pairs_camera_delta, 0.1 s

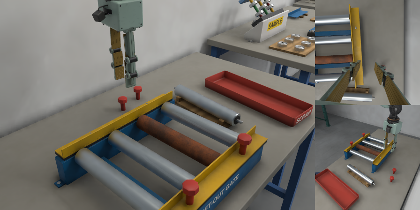R -105 -94 957, 1 85 52, -59 -42 69, 59. Base. Camera 611, -1 -86 -51

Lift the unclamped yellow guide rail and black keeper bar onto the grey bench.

position x=-5 y=+35 z=-44 rotation rx=-0.8 ry=-6.0 rz=-3.6 grip=+3 | base forward=+0 left=+0 turn_left=+0.0
